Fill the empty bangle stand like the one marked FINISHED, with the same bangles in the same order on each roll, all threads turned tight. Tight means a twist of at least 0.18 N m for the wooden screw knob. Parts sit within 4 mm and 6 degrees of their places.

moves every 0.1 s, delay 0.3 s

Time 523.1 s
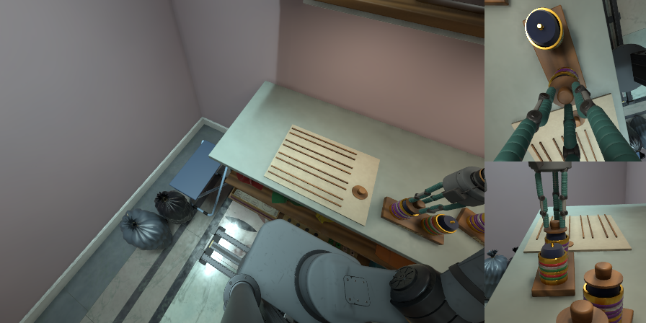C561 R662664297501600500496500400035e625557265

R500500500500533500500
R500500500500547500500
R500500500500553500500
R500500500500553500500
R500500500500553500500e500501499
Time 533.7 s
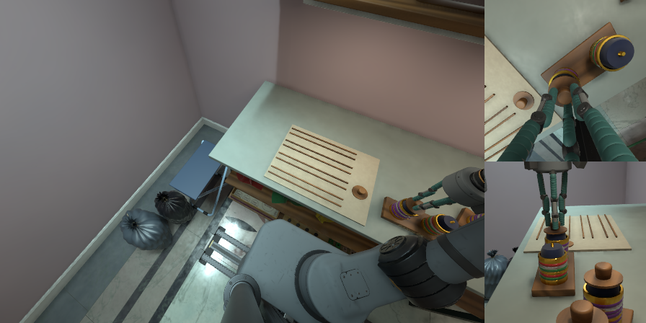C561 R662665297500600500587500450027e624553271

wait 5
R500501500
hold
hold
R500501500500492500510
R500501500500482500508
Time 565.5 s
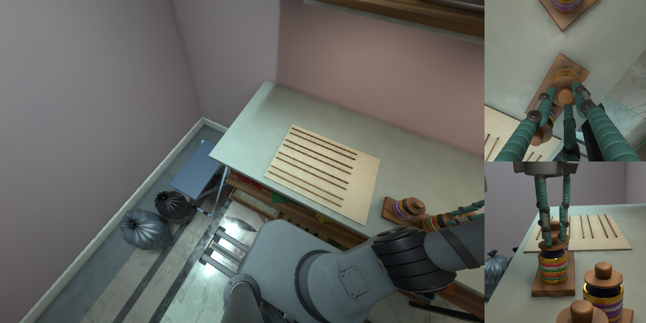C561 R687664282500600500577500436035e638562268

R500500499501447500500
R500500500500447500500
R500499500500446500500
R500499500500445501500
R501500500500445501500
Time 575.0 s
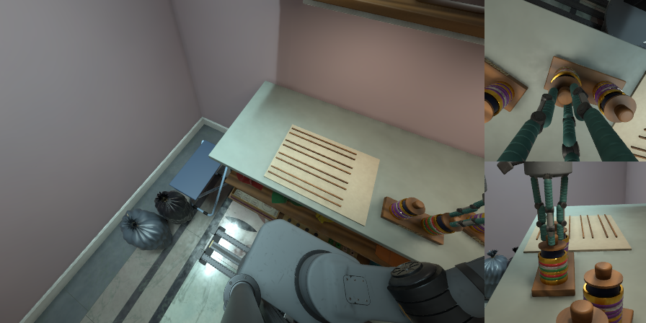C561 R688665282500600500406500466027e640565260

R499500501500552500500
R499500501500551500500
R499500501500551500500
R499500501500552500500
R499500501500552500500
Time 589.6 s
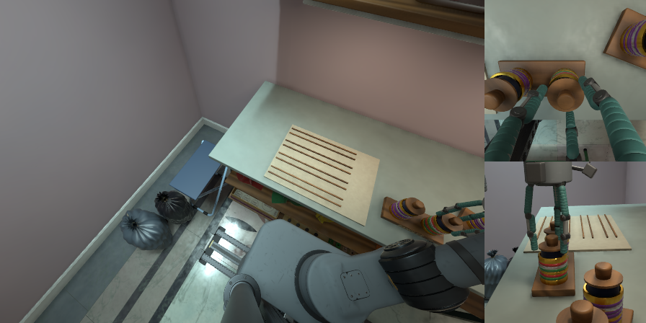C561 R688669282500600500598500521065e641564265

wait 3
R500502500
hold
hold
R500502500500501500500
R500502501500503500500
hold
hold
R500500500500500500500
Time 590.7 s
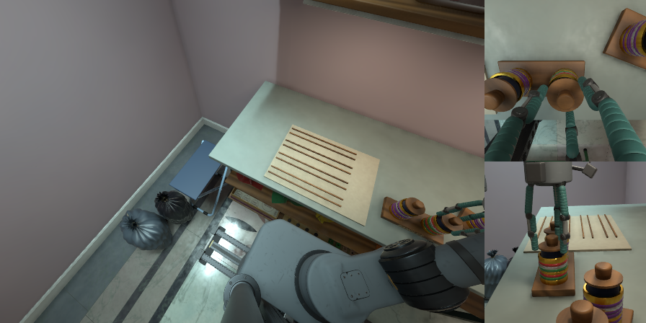C561 R688669282500600500598500521064e641564265

hold
hold
hold
R500500500500500500512
hold
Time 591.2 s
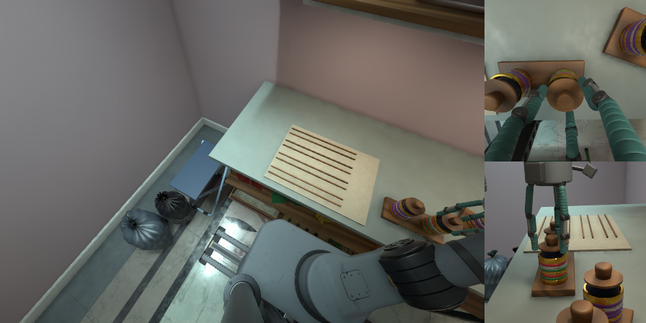C561 R688669282500600499598500520064e641564265

hold
hold
hold
R500492500500501500500
R500481501
R496468502
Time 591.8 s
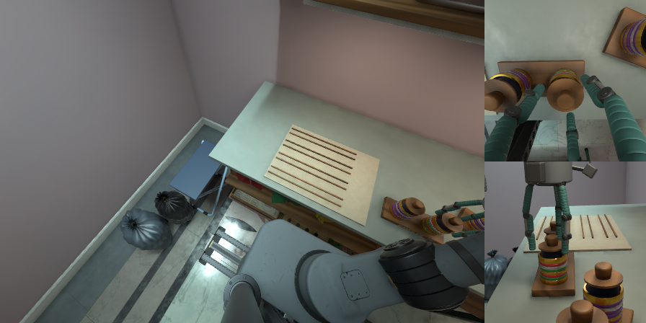C561 R688669282500600499598500520076e641564265

R491460504500500500540
R479465511500500500540
R466477518500500500540
R459487522499500501540
R459492521499500501540
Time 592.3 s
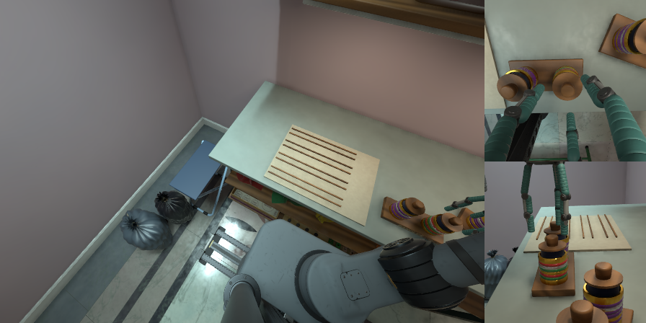C561 R685654283501600500598499519078e632556264

R467496517
R477497511
R487499506
hold
hold
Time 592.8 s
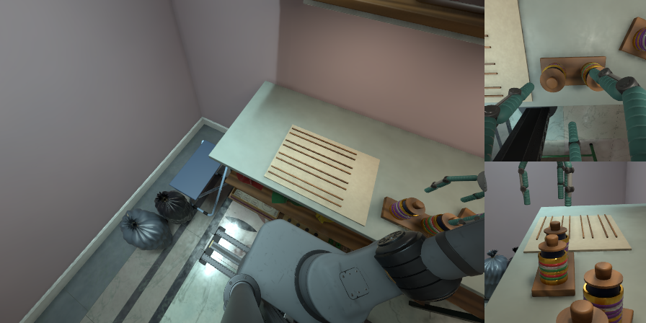C561 R667648293501600499598499519114e620549268

hold
hold
hold
hold
hold
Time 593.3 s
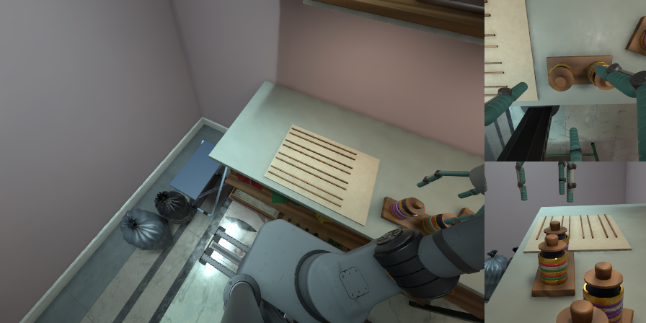C561 R663648295500600499598500519128e618548269

hold
hold
hold
hold
hold
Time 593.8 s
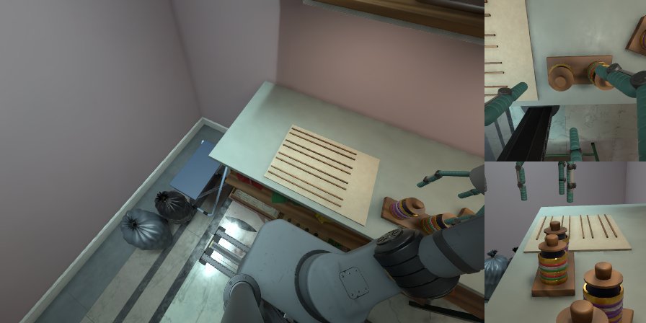C561 R664648295500600499598500519128e618548269

hold
hold
hold
hold
hold
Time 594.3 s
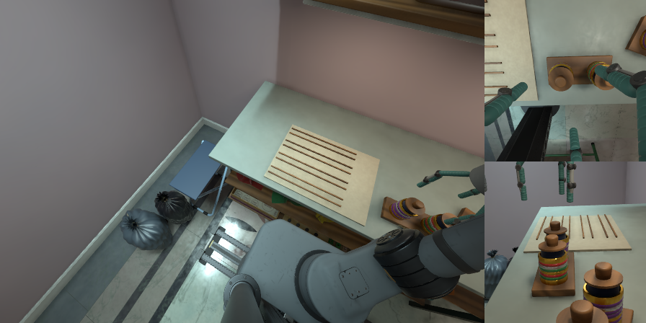C561 R664648295500600499598500519128e618548269

done
